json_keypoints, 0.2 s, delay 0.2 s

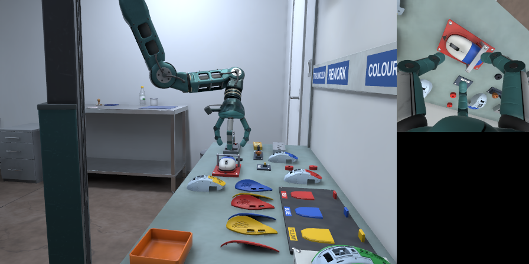R 447 -71 105, -1 0 -100, 40 92 0, 76, tips 0 -46 152, 40 23 152, -40 23 152. Base. Camera 72 -1167 325, 22 96 -15, 97 -23 0
{"arm": {"points": [448.3, -71.7, 224.9, 427.4, -114.9, 105.0, 465.9, -27.5, 104.8], "thumb": [0.0, -46.3, 152.3], "index": [40.1, 23.1, 152.5], "middle": [-39.5, 22.8, 152.3]}, "base": [0.0, 0.0, 0.000]}

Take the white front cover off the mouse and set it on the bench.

{"arm": {"points": [438.0, -71.6, 229.5, 418.3, -115.1, 109.4, 457.0, -27.3, 109.6], "thumb": [0.0, -45.8, 152.0], "index": [39.7, 22.9, 152.3], "middle": [-39.9, 23.0, 152.3]}, "base": [-3.0, 0.0, 0.000]}
